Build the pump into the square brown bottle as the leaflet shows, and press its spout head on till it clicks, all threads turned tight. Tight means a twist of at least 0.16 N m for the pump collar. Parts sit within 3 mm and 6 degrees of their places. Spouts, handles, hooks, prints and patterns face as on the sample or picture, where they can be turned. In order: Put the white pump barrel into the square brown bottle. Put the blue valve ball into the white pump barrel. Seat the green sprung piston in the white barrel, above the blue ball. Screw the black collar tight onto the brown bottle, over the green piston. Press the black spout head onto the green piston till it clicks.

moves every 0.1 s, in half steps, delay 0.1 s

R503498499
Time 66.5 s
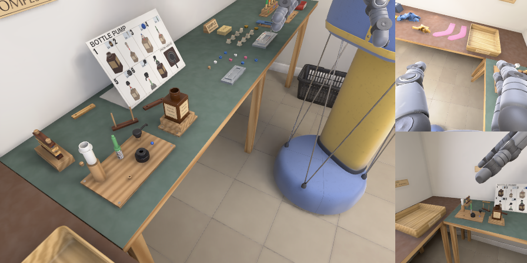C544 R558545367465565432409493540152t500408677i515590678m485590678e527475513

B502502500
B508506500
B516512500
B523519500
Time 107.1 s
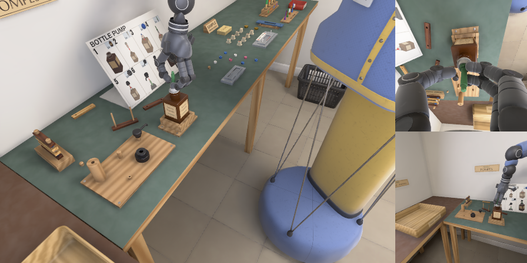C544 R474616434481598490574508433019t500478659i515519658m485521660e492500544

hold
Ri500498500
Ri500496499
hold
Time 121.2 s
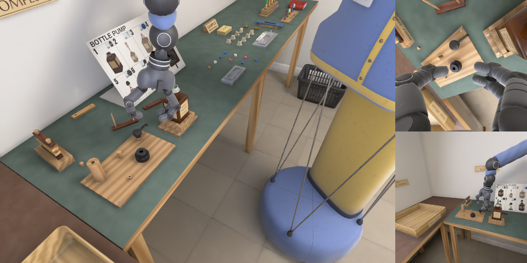C544 R456629403472595487589531534050t500463660i515535661m485535662e479501512

R480528464508466507500
R480528464507466509500
R480528464507464509500
R483528467508466507500
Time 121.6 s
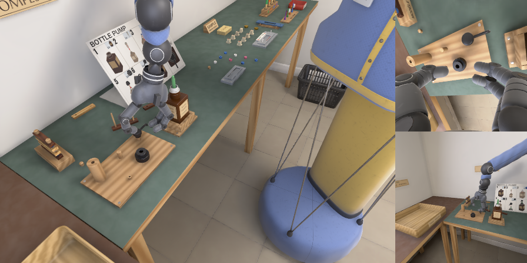C544 R451636395471595485575532558050t500463660i515535661m485535662e477503504

R484524470508470507500
R490518481504478506500
R496510488503486503500
R500504496
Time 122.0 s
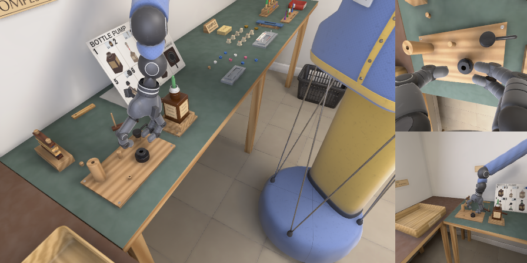C544 R447642389470594484559531575050t500463660i515535661m485535662e475506498

R501498498500498500500
hold
R503496499
hold
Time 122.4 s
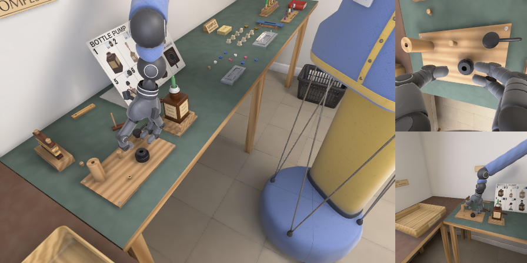C544 R447643388471594484556531577050t500463660i515535661m485535662e475506497

R503500497503500499500
R502504496505500493500e498502484
R500512494508500486500e496504468
R500520494513500479500
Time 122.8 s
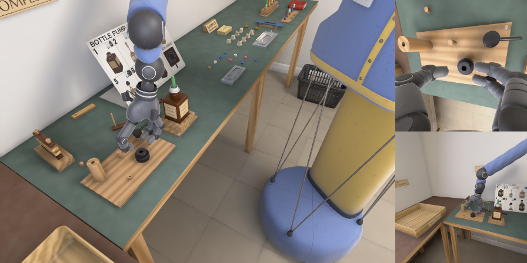C544 R447644388474595486557527577050t500463660i515535661m485535662e475506495

R501526492517500474500
R500526494518500473500
R500524494515500474500
R500520496513502479500
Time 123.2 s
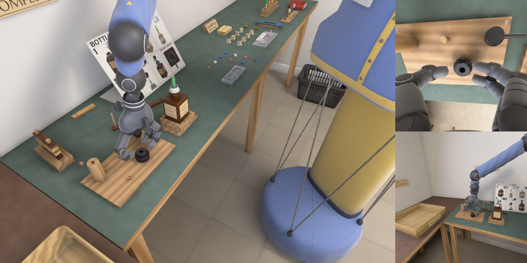C544 R447650387493600497561507579050t500463660i515535661m485535662e473508484

R501522498509502489500
R503526499503500497500
R504524502
R502516501
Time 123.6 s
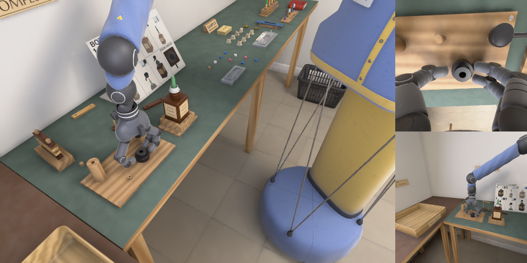C544 R448656387501600502562498579050t500463660i515535661m485535662e473513477

hold
hold
hold
hold
R503498499t500506498i500495499m500495498
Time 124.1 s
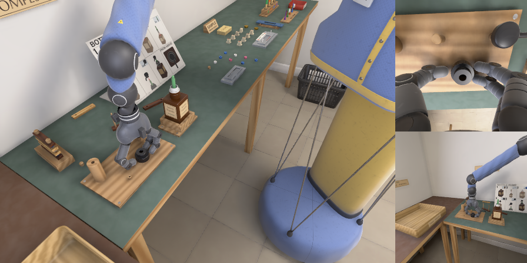C544 R447657387500600502562499579050t500463660i515535661m485535662e473514477

hold
Rm500496499
Rt500506500i500495500m500495500
Rt500501500i500495500m500500501
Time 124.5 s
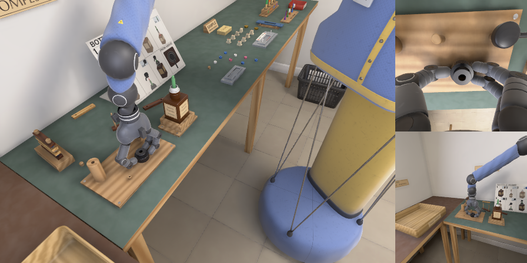C544 R447657387500600502562499579040t500468658i515531660m485531660e473514477

Rt500502499i500498499m500498499
Rt500506497i500496498m500495498
Rt500511495i500493496m500492496
Rt500512495i500492496m500491496
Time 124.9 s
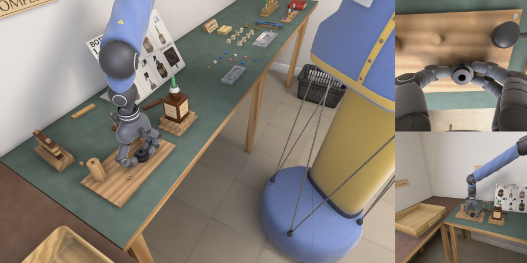C544 R447657387500600502562499579038t500469658i515529660m485530660e473514477

Rt500511496i500491497
Rm500491497
hold
hold
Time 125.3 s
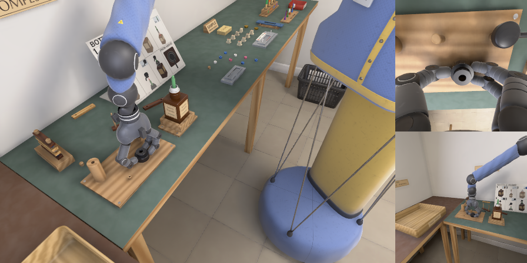C544 R447657387500600502562499579037t500470658i515529660m485530660e473514477

R503484499
R504468500500498500500
R507440505500492500500e505462509
R510418513500486500500e510442519
R518404525500482500500
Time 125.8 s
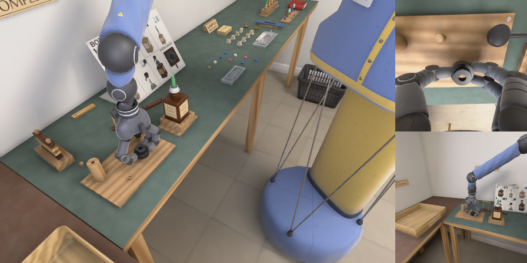C544 R448651387500600502559499580037t500470658i515529660m485530660e473510478

R525406538501480498500
R531408547501480498500
R536414554501480498500
R540416560501478498500
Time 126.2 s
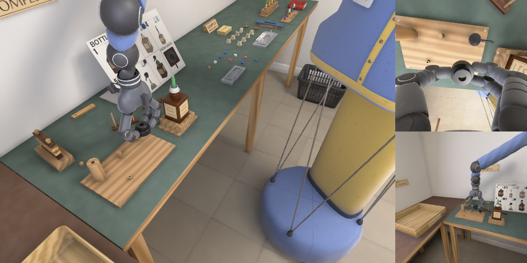C544 R451634394500600501549499587037t500470658i515529660m485530660e477495489

R543420565503478499500e527446571
R544426566503480499500e530450570
R546430566501480498500e532458576
R548434574502478496500e535464583
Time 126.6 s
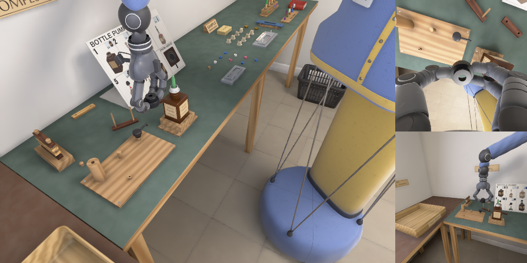C544 R459616407499600501535499594037t500470658i515529660m485530660e483483506

R549438576502480496500e536470582
R548446573501480498500e537476578
R543456565503482499500
R532474548503488499500
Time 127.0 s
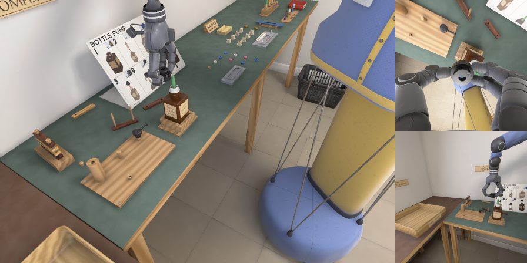C544 R469603423500600501520499598037t500470658i515529660m485530660e491475524

R521490528501492498500
R511500511
R503498503
hold
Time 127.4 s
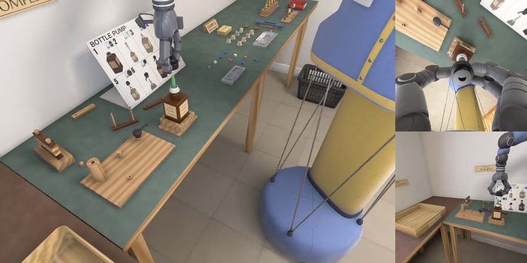C544 R475599433500600501511499599037t500470658i515529660m485530660e495475532

R504496500
hold
hold
R503510497503500499500
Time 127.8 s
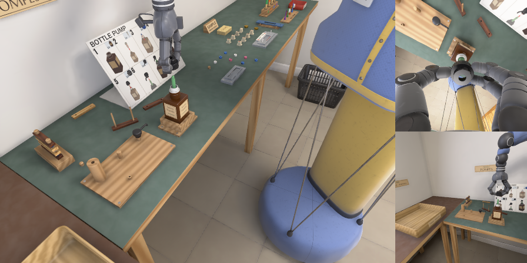C544 R475599433500600501511499599037t500470658i515529660m485530660e495475532

R506526496504500500500
R506540496504500500500
R503544497504500502500
R503540499e486524488
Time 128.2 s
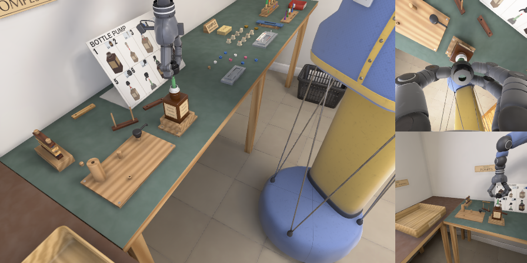C544 R475603433501600503511497599037t500470658i515529660m485530660e492477529

R504534500e490518494
R504526500
R503520499
R503516499
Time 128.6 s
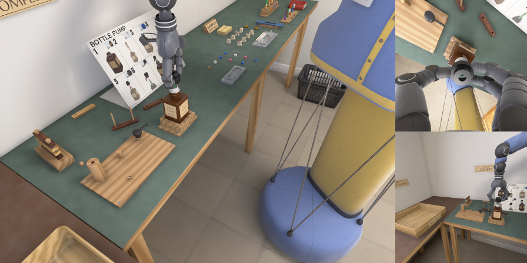C544 R475612432500600505511495599037t500470658i515529660m485530660e490480526

R503510499
R503504499
hold
hold
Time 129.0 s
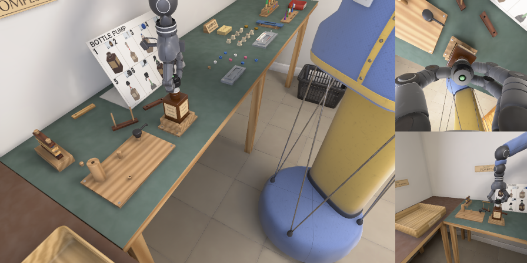C544 R475615432500600505511496599037t500470658i515529660m485530660e489482526

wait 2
R501498498
R501500498
R501504498
R503506499
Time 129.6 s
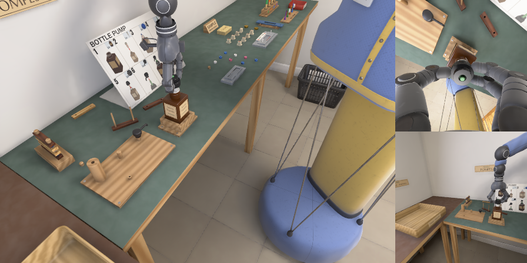C544 R475616432500600504511496599037t500470658i515529660m485530660e489482526

R503506499
R504504500
R504504500
hold
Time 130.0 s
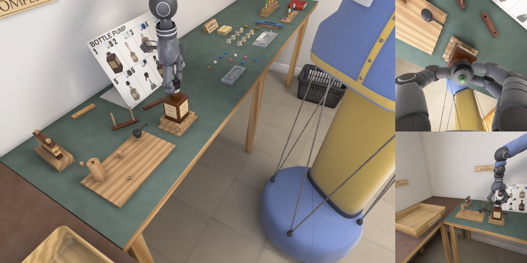C544 R475617432500600504511496599037t500470658i515529660m485530660e488484526

hold
hold
R503504499498500499500
R503510499
R502512501498500499500
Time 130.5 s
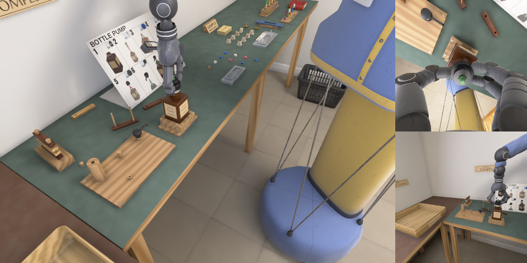C544 R475618432500600504511496599037t500470658i515529660m485530660e488484526

R501512498e495528513
R503510499e493536512
R503508499e494534510
R503502499500500500500
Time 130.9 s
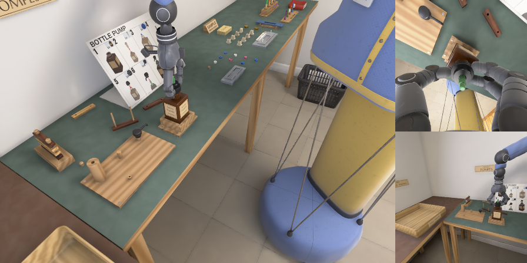C544 R475622433501600503511497599037t500470658i515529660m485530660e487489528

hold
hold
hold
R503500499499500502500
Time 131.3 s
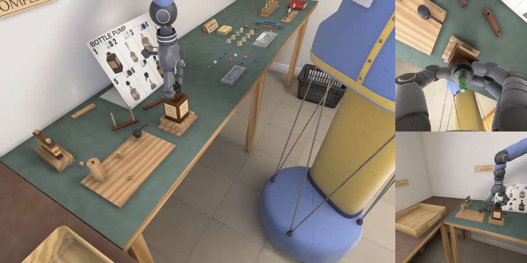C544 R475622433501600503511497599037t500470658i515529660m485530660e487491528

R503502499
R503504499499500502500
R503502499499504502500
R503500499499522502500
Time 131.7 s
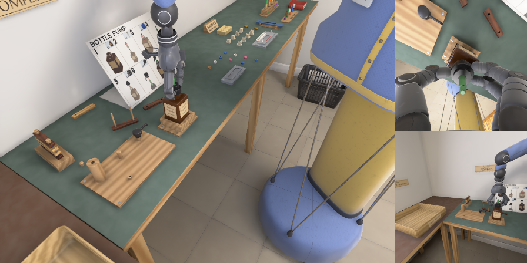C544 R475623433500600503511497599037t500470658i515529660m485530660e487492529

R501500498500546500500
R500500500500570500500
R500500500499588502500e499516508
R502500501499596502500
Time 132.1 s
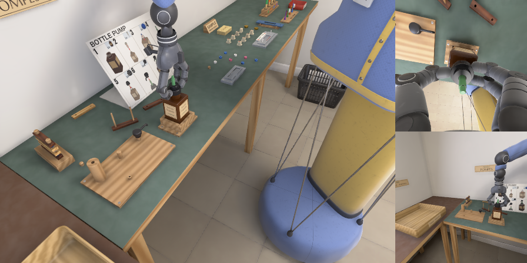C544 R475623433500600502549498587037t500470658i515529660m485530660e486494530

R502500501499598502500
R502500501499598502500e500516506
R502500501499596502500
R502500501499598502500
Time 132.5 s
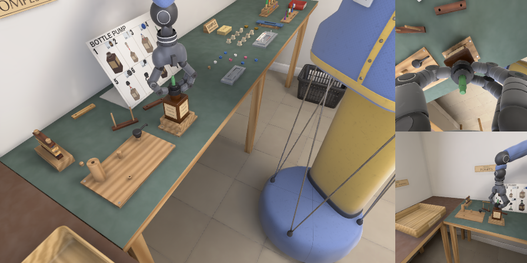C544 R475623433500600502594499533037t500470658i515529660m485530660e486496531

R502500501499598502500e500518506
R502500501501598503500
R503500499501598503500
R503500499499598502500e501514509
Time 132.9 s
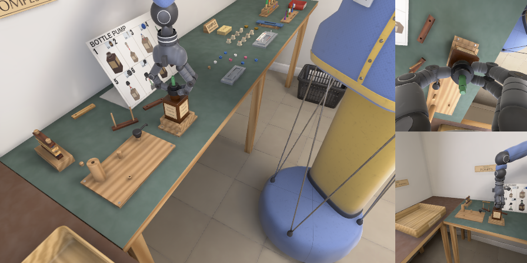C544 R475623434500600502593501462037t500470658i515529660m485530660e486499532

R504500500499598502500
R504500500501598503500
R503500499502596501500e498516506
R503500499501596503500
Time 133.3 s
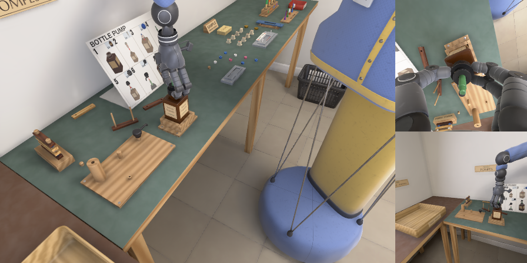C544 R475623434501600502544501410037t500470658i515529660m485530660e486502534

R503500497501598503500e498512504
R505500498499598502500
R504500500500598500500
R504500500502596501500e497512501
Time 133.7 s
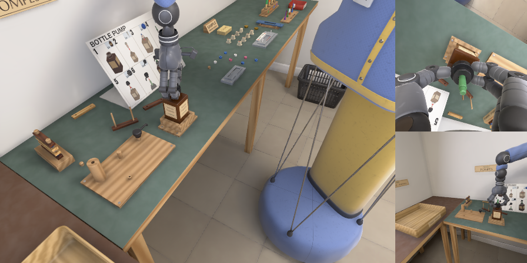C544 R476623434500600501474501404037t500470658i515529660m485530660e486505535

R503500497502592501500e498498495
R503500497502576501500e500480494
R503498497502554501500e500480494
R503498499500528500500
